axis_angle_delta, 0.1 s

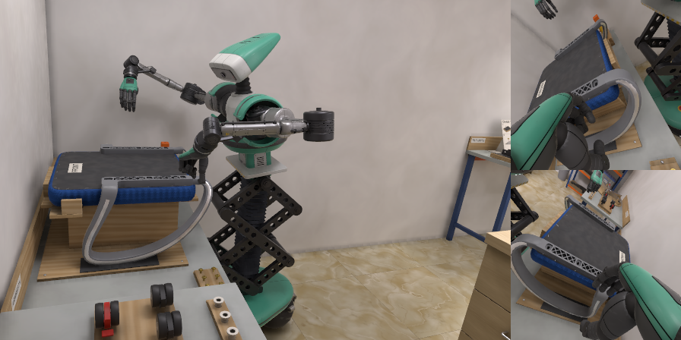R 470 -363 418, -1 0 -100, 15 99 0, 56, tips 15 12 124, 21 82 125, 4 82 125, -13 83 121, -28 84 110. L 325 355 306, 1 0 -100, -24 97 0, 17, tips 16 -23 107, 17 -67 108, 6 -43 74, -10 -40 67, -21 -39 60. Base. Camera 612 1533 739, -37 -88 -30, -93 35 10

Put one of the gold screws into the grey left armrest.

right position: 0.0 -0.6 0.1; rotation: -0.34 -0.37 -0.86 0.7; gripper: 5.6; thumb: 0.0 0.0 0.0; index: 0.0 0.0 0.0; middle: 0.0 0.0 0.0; ring: 0.0 0.0 0.0; little: 0.0 0.0 0.0
left position: -1.9 3.7 -3.5; rotation: -0.43 0.35 0.83 0.7; gripper: 1.4; thumb: 0.1 -0.2 -0.1; index: 0.0 0.0 0.0; middle: 0.0 0.0 0.0; ring: 0.0 0.0 0.1; little: 0.0 0.0 0.0
base: 0.0 0.0 0.0
